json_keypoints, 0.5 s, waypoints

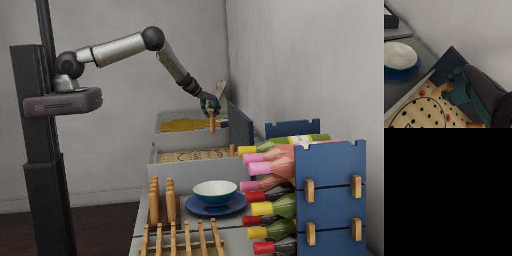R 639 349 222, 10 2 -100, 97 24 10, 18, tips 16 31 124, 24 64 125, 7 64 125, -10 43 56, -22 42 51. Base. Camera 497 -1664 556, 2 98 -19, 100 -4 -8
{"arm": {"points": [627.5, 346.7, 340.9, 621.0, 344.3, 219.6, 657.5, 353.4, 223.4], "thumb": [15.6, 31.2, 124.0], "index": [24.0, 64.2, 125.0], "middle": [6.7, 63.8, 124.9], "ring": [-9.9, 42.7, 55.6], "little": [-21.9, 42.1, 50.8]}, "base": [0.0, 0.0, 0.000]}

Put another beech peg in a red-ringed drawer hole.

{"arm": {"points": [636.8, 371.7, 253.8, 638.1, 371.7, 133.2, 660.2, 378.0, 135.7], "thumb": [17.2, 44.3, 119.9], "index": [22.9, 58.1, 123.3], "middle": [6.4, 58.0, 122.6], "ring": [-10.1, 42.6, 55.7], "little": [-21.5, 42.1, 50.8]}, "base": [-0.1, 0.1, 0.000]}
